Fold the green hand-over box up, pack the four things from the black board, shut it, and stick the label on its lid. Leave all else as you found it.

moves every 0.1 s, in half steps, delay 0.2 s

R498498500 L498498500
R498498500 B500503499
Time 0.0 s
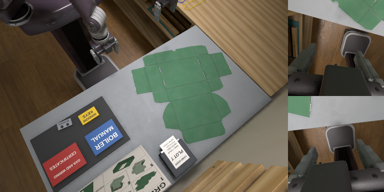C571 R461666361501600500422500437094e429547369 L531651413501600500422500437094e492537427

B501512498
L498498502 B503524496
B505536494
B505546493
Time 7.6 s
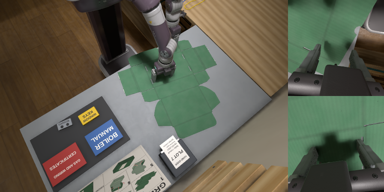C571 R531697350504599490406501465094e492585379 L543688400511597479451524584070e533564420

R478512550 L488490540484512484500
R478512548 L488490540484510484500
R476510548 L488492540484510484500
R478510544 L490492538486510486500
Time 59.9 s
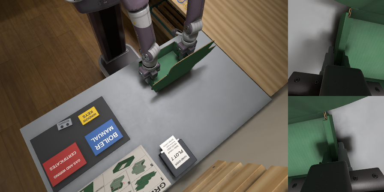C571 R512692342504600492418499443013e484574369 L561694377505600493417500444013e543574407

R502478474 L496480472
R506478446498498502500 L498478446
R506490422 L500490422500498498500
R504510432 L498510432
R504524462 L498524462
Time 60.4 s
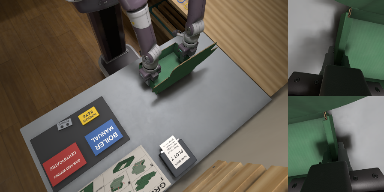C571 R513689334504600492418499443013e481576365 L561691369505600494418500443013e540576405

R502522488 L498522486
R500510502 L496510498
L496510500500500498500
R500508502
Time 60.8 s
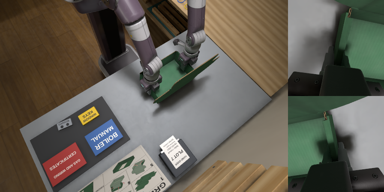C571 R514692326504600492418499443013e481581363 L562694362505600493418500443013e540582403

R500508502498500504508 L494510500500500498508
hold
hold
hold
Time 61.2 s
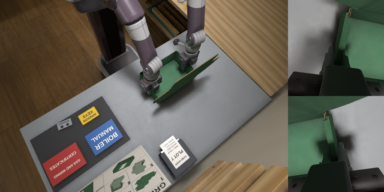C571 R514692326504600492418498443014e481582363 L562694362505600493418500443014e540582403

hold
R500504502498500502514 L494504500502500500514
R500500502498500500508 L494500500500500498509
R498492500494500494497 L498492502492500496500
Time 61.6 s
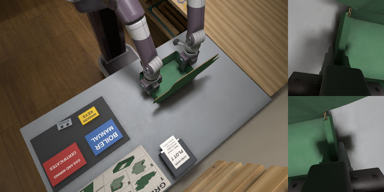C571 R514693326503600491418498443028e481582363 L561694361505600493418500443028e540582403

R498492502490500486500 L496492502484500494500
R498494502484500482500 L498492502478500490500
R498496500480500482497e490488508 L502494500476500488500e500488502
R498498498482502484500 L504496500480500490500
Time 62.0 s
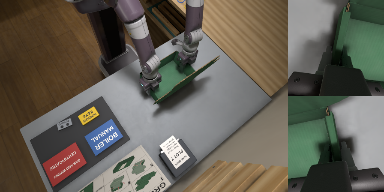C571 R514692326512598484418501443025e480578363 L561693361510598483418498443023e539578404

R500498500488502488500 L502496498484500492500
R500498500490500490500 L500494498486500494500
R500498500490500490500 L498496500486500494500
R500498500486500490500 L498496502486498490500
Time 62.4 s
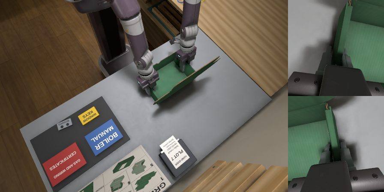C571 R515692325522594475418504443023e478577365 L562693360515594470417495444023e539576405

R498498502484502488500 L498496502484498490500
R494500506484502486500 L500496502480498490500
R496502504484502484500 L500496500478498490500
R498502502482502486497 L502494500480498488497
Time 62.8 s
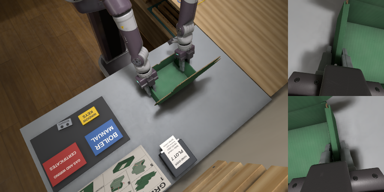C571 R515691325529589466418505443023e471582373 L562692360521590461418494443023e539575405

R494502502482500500500e464554552 L502496502492500484500e450540576
R492502502482500516500e494530530 L502498504506500480497
R494504500486500518497e510516514 L494496514512500478500
R498504500490500514500 L492498516512500480497
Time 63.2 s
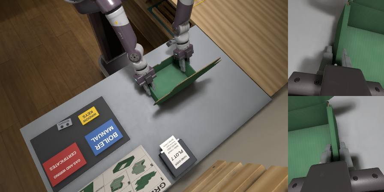C571 R515691325531583453418499443020e461595386 L563692358530583453418497443018e536579407

R498508502494500508497 L494506510
R500512504 L496510500
R502518504e508512498 L496514500
R502522504 L496518500
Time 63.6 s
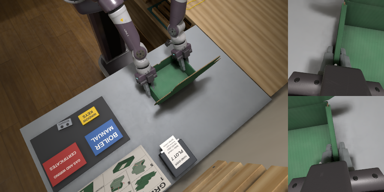C571 R514691324527582450418492443018e462596387 L563692360536582457418506443017e531581411

R502520504 L496518500
L496518500
hold
hold
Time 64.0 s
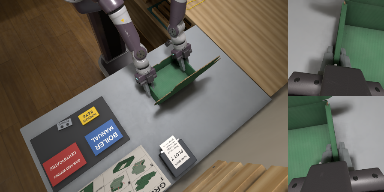C571 R514692324527582450418493443018e463596386 L563692360536583457418506443017e531582411

hold
R502518504 L496520500
R502520504 L496522500
hold
